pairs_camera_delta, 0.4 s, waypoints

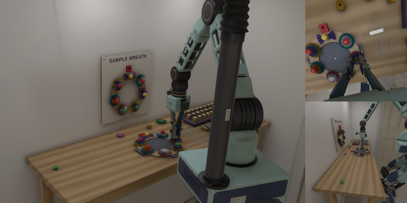R 106 143 1527, -5 94 35, 76 -20 62, 18. Base. Camera 1490, 5 -94 -35

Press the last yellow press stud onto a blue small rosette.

position x=+0 y=+0 z=+0 rotation rx=-0.1 ry=-0.2 rz=+0.5 grip=+11 | base forward=+0 left=+0 turn_left=+0.0
